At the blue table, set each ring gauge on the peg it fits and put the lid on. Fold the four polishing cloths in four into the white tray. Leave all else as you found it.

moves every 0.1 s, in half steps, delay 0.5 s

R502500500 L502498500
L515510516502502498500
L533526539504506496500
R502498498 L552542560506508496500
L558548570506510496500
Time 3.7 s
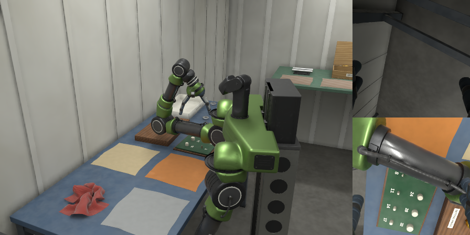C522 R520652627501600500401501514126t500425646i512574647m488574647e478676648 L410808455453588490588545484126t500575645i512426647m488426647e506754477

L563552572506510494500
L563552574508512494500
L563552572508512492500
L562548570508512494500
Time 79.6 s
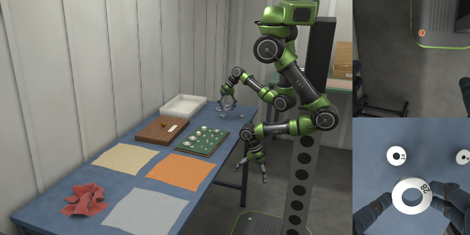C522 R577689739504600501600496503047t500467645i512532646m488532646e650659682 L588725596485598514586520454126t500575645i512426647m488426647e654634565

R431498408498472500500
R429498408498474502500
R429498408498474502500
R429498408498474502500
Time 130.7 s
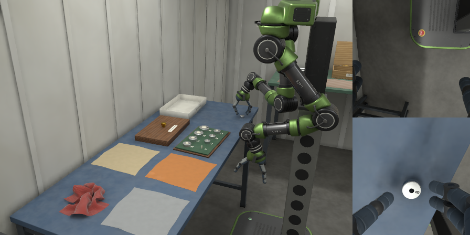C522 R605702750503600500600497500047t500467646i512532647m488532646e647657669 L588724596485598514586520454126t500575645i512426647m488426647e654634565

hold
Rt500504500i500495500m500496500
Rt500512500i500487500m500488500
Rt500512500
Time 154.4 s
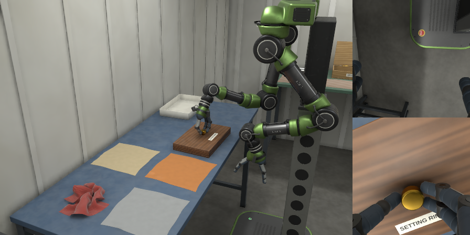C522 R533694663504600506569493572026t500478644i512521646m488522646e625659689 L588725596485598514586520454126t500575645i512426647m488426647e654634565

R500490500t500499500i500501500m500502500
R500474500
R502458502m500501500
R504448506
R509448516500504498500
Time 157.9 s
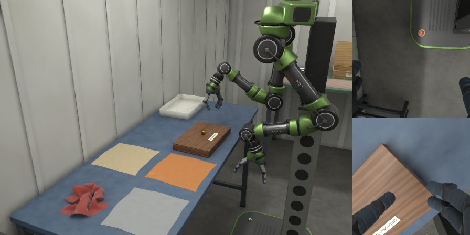C522 R550673700504600501591496541043t500469646i512529646m488529647e637660691 L587724595485598513586520454126t500575645i512426647m488426647e654634564

B491563499
B490567499
B490569499
B489570500
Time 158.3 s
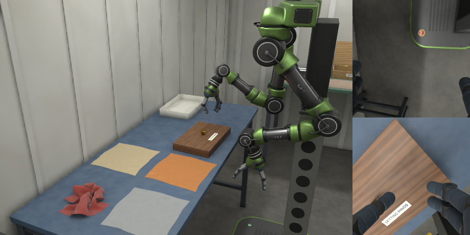C522 R546673684504600501591496541043t500469646i512529646m488529647e633660677 L583725579485598514586520454126t500575645i512426647m488426647e650634550

B490569499
B490568499
B490564499
B491560500
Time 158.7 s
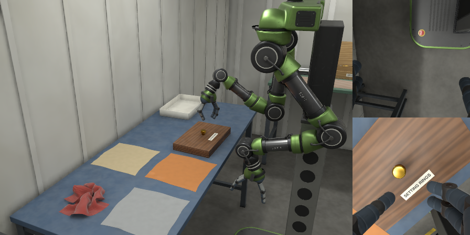C522 R539673658504600501591496540043t500469646i512529646m488529647e626660652 L576724553485598514586520453126t500575645i512426647m488426647e643634524

R502500502 B492554500
B493547500
B494539499
B495530499
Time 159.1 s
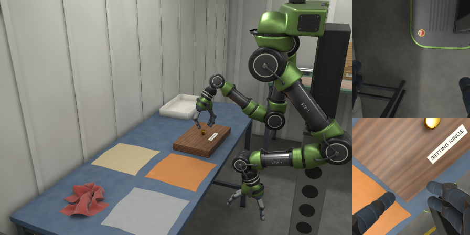C522 R531672630504600502591496540043t500469646i512529646m488529647e619660624 L568725525485598514586520453126t500575645i512426647m488426647e635634496

B496521500
B498511500
hold
hold
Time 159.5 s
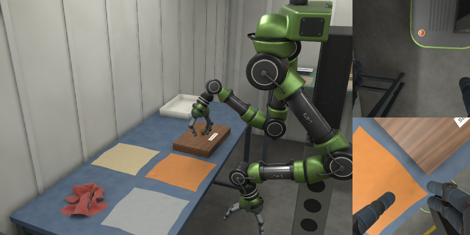C522 R525672609504600502592496540043t500469646i512529646m488529647e613660601 L562725503485598514586520453126t500575645i512426647m488426647e629634474

hold
hold
hold
hold
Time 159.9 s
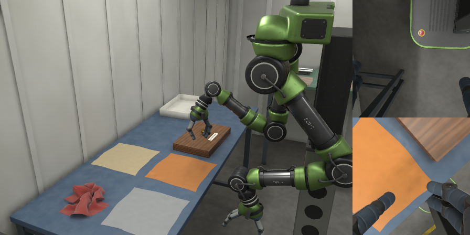C522 R524672601504600502592496540043t500469646i512529646m488529647e610660592 L560725496485598514586520453126t500575645i512426647m488426647e626634464

R502500498 L478468501500498510500t500498501i500502501m500502501
R504504498 L456436506501494522500t500492503i500506502m500506502
R504506498 L440410508503492530500t500496501i500502501m500502501
R506506496 L440404508503490532500t500489504i500508503m500508503
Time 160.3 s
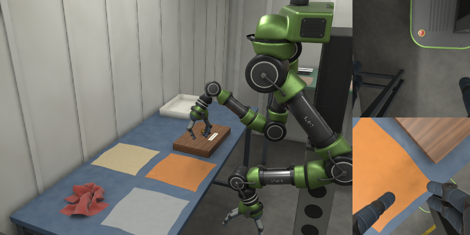C522 R524673603504600501592496540043t500469646i512529646m488529647e610660592 L560724497485598514586520453126t500575645i512426647m488426647e626634465

R504504496 L442402506503490532500t500501498i500500499m500500499
R506504494 L442404508505488530500t500500498i500501499m500501499
R504504494 L433426516507480526500i500499498m500499498
R506506496 L419452527509470522500t500499499i500501499m500501499
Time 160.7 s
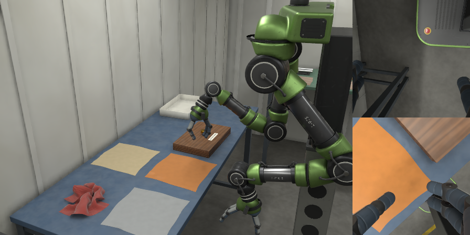C522 R524673602504600502592496540043t500469646i512529646m488529647e611660592 L555718497478597514585526455125t500571647i512429648m488429648e627633464

R504506498 L411470539511464520500t500497499i500503499m500503499
R504506496 L409474543513462518500t500496499i500503499m500503499
R504504496 L412470545515462516500t500496500i500504500m500504500
R504504496 L416468547516460513500t500495500i500504500m500504500
